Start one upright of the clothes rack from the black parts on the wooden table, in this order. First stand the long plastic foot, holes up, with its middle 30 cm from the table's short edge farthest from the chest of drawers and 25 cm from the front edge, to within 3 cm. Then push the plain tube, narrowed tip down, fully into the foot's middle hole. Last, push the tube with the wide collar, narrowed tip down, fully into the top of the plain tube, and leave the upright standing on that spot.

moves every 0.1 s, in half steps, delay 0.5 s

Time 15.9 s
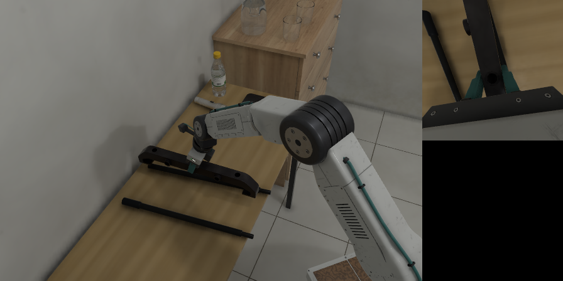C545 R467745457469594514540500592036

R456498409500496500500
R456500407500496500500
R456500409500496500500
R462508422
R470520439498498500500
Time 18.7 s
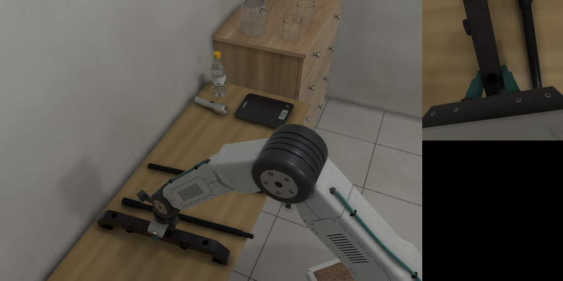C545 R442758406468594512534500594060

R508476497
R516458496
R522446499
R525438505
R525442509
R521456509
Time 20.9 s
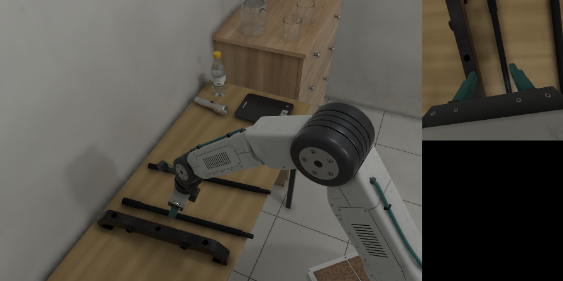C545 R463739422469594511533500594068

R570498576500500498500
R565498570
R556498559500500498500
R540498541
R523500525
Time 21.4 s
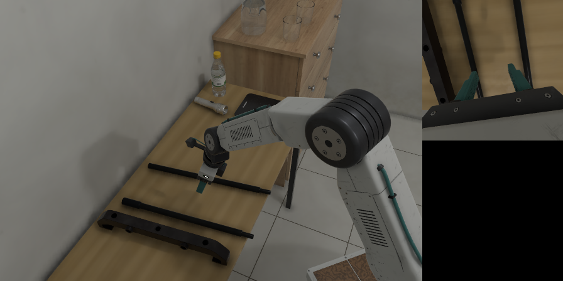C545 R483739443469595510532500595062

R510500513
hold
hold
R496514501500500500497
R490532503500500500492
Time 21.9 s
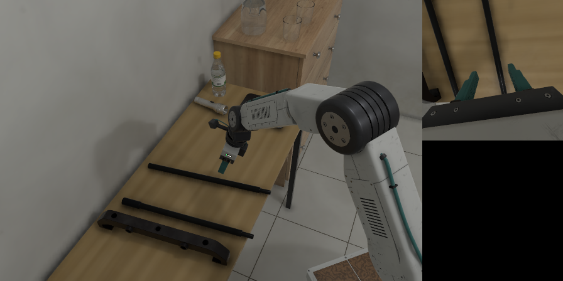C545 R498738459471595509531500595062

R481560506
R475580507500500500488
R473588509
R473584509
R479570507
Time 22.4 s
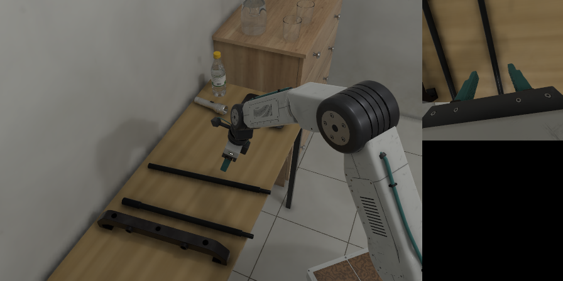C545 R498741460471595509532500595062

R485552506
R490532503
R494520501
R496508502
hold
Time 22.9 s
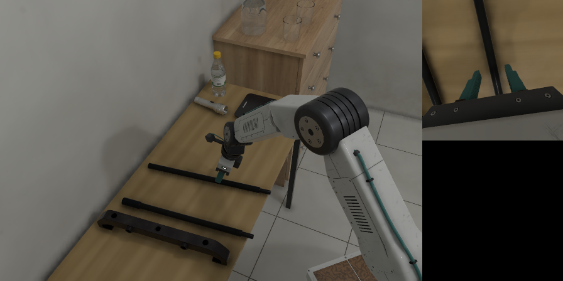C545 R491762463471595509531501595050

R500500500
R502500500500500500460
R502500500500500500460
R500500500500500500460
R500500498500500500460
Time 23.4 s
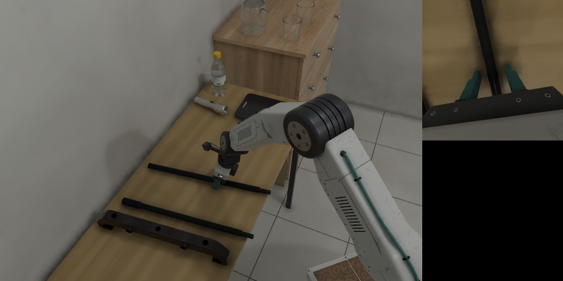C545 R489769464471595509532500595050

R500500500500500500479
hold
hold
hold
R502492498
R505482495
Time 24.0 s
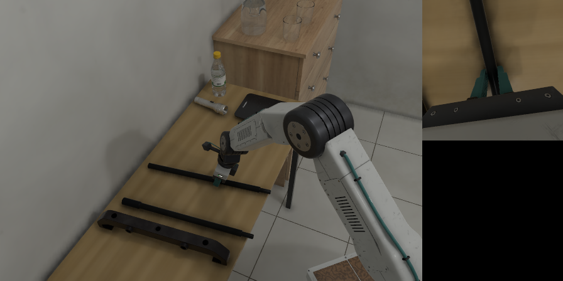C545 R489769463471595510532500595021

R507468493
R509454491500500502500
R504438481501500508500
R495426474502498514500
R484420466503496520500
R473416459503496526500
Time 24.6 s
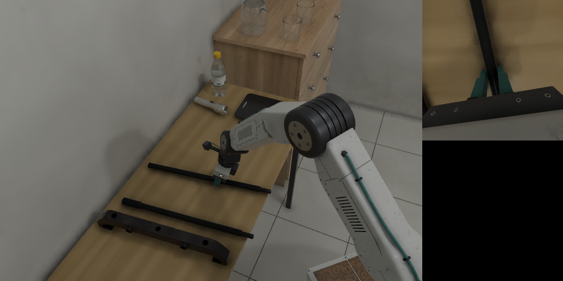C545 R490767463471595509531500595021

R462416454504494530500
R456418451504494532500
R450420454504494534500
R448422456504494534500
R446426458504494534500
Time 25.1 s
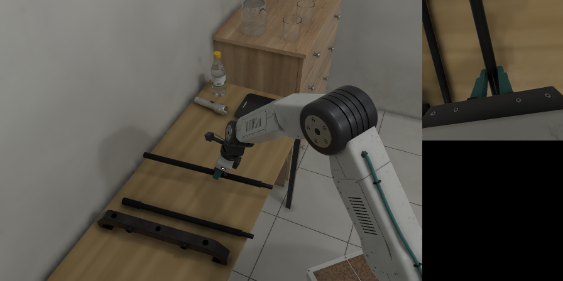C545 R488748456459591511530502595021

R446428458505494536500
R446432458505492536500
R449436460507492535500
R452444458505494536500
R457448459505494536500
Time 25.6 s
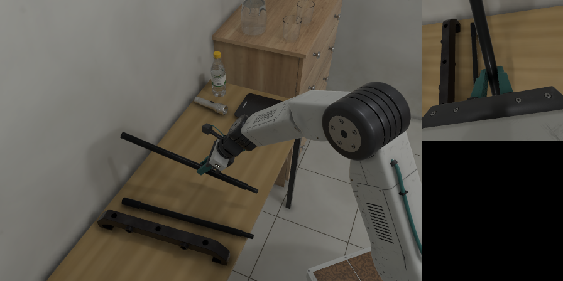C545 R475726443433573512523506597021

R460454459505494536500
R463458460505494536500
R465464460505494536500
R469468460505494536500
R470474457504492534500
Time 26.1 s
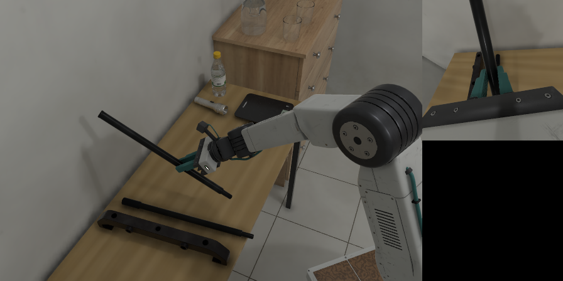C545 R460708432412547510515507599021

R473478459504492534500
R473484461505494536500
R475486463507494535500
R477492465504494534500
R482500466504494530500
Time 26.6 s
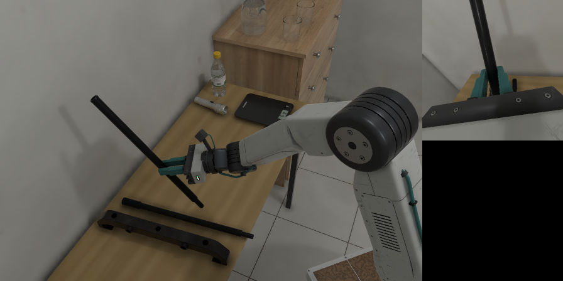C545 R451698420401514506507506600021

R484508472503496524500
R489512479502496518500
R494516487502498512500
R497518492501498508500
R498514498
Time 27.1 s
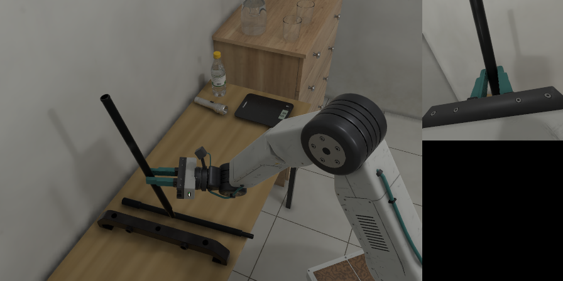C545 R444694411401485501500503600021

R498510500
R500504500
hold
hold
R500502500
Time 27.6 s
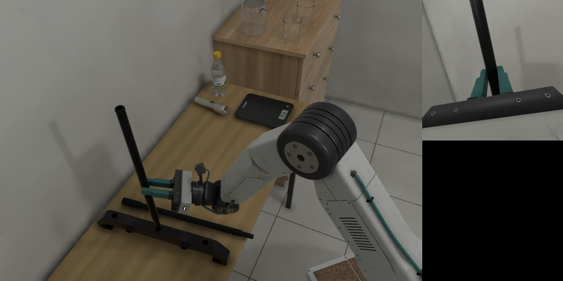C545 R441698406405469497497500600021

R500506500
R500508498
R500510498
R500512500
R500512500
R502508500
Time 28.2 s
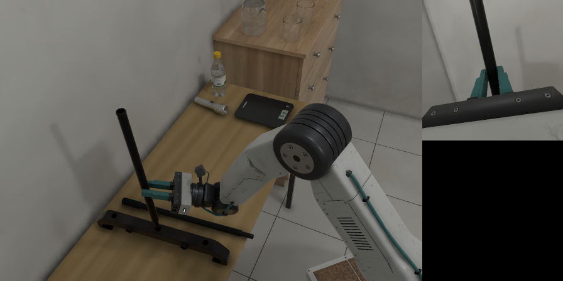C545 R441699406405469497497500600021

R502506500
hold
hold
hold
R500510500
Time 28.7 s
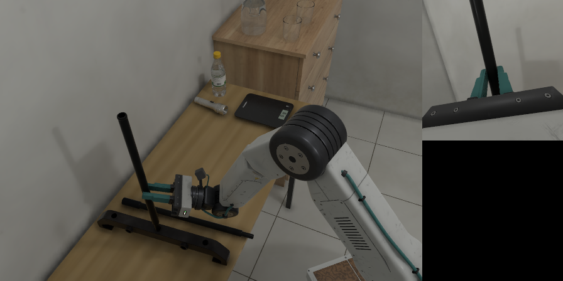C545 R441703406405469497497500600021

R500522500
R500532500
R500532500
R500528500500500498500
R500520500
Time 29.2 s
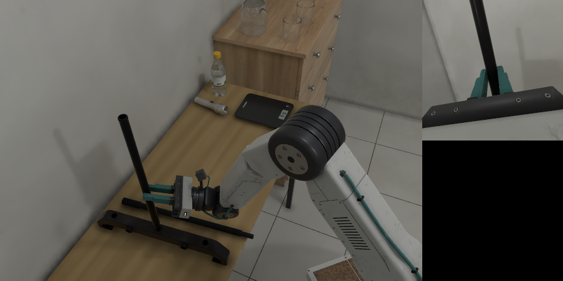C545 R441704406405469497497500600021

R500516500
R498520500501500496500
hold
R500516500
R500510500499502496500
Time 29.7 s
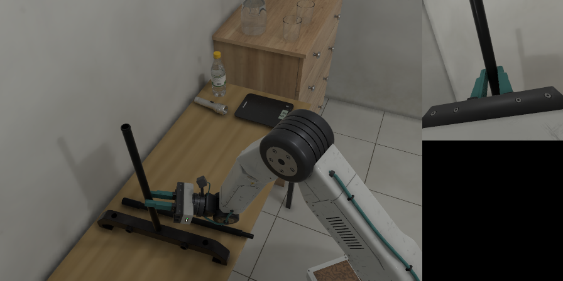C545 R441711406405469497497500600021

R500502500500502498500
R500496500
R500490500
hold
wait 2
R500500500
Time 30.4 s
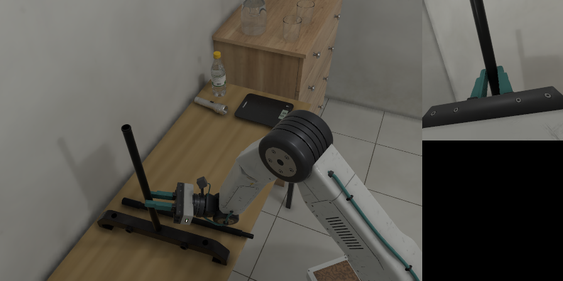C545 R441711406405469497497500600021

R500502500
R500504500
R500504500500500502500
hold
hold
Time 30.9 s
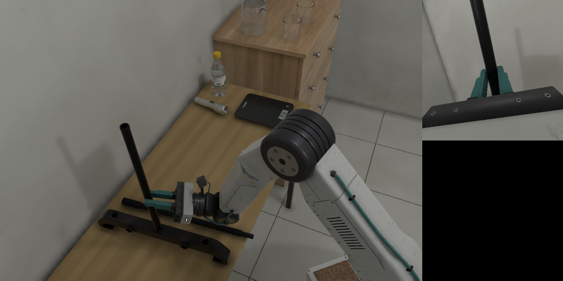C545 R441710406405470498498500600021

R500502500500500500540
hold
hold
hold
hold
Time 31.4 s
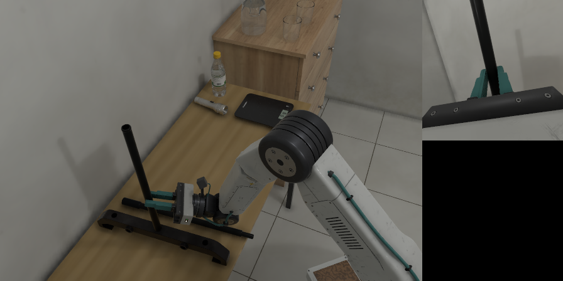C545 R441711406405469498498500600021

hold
R502498500
R510496501
R524492501
R540488501
R553484501
R544484500
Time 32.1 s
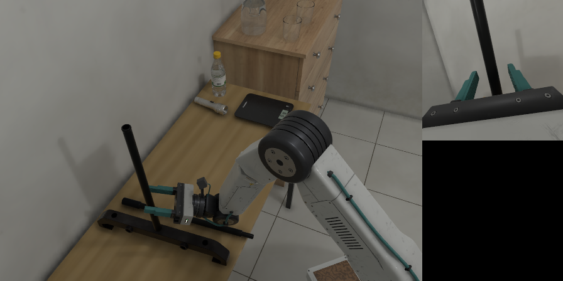C545 R441711406405469498498500600061

R530490500
R514496500
hold
hold
hold
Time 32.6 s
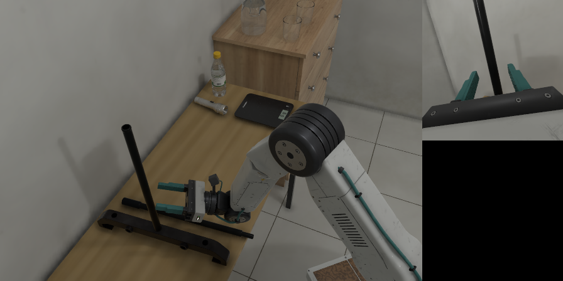C545 R452708406405469498498500600061

R502502500499500496500
R504506501497502490500
R507512505496504484500
R509516507497504476500
R511520509496504470500
R513524510494506467500
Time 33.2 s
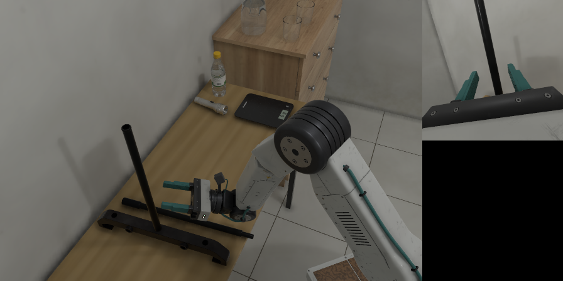C545 R454708406405470498498500600061

R514524512493506465500
R515524510495506464500
R515526510495508464500
R515524510493508465500
R517524510493506465500
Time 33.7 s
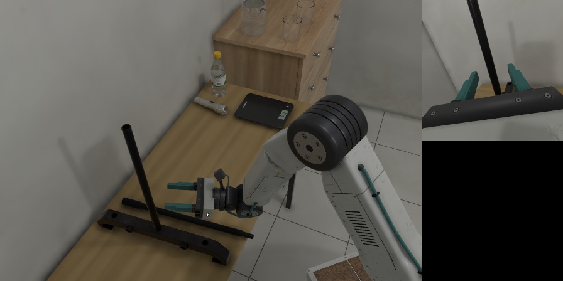C545 R456713408400493503503504600061

R517526510495506462500
R517524510495506462500
R519522510493506465500
R519524510493508465500
R519524510495508464500
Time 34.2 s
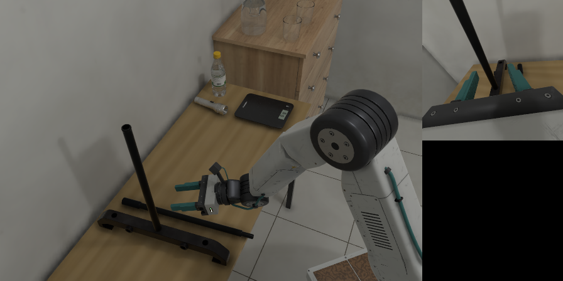C545 R461720411404526508511508599061

R521524507495506464500
R519520510494506467500
R519520508494506469500
R517518506496506470500
R515516506497504474500
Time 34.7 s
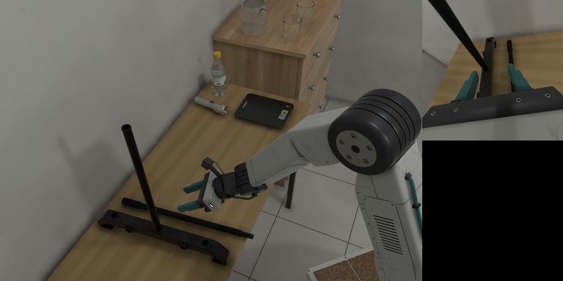C545 R466726414417555512519508598061

R515514506497504476500
R517514506495504478500
R515514504495504478500
R515516504497504476500
R517514504497506474500
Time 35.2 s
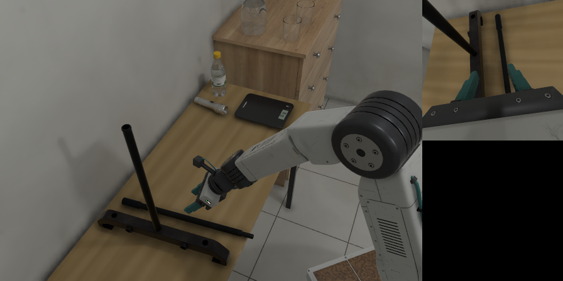C545 R471732416439578512527505596061

R517512506497506476500
R515512506497504478500
R513510506498504482500
R509506505498502488500
hold
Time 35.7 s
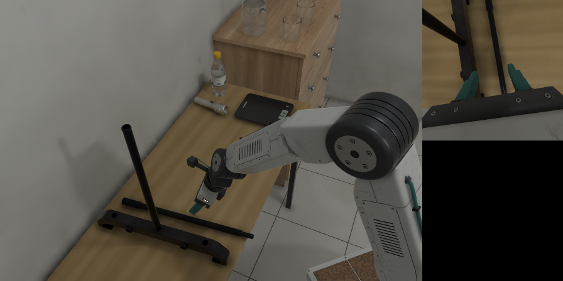C545 R475736418458590512532502595061

hold
hold
hold
R496514501
R490534503500500500493
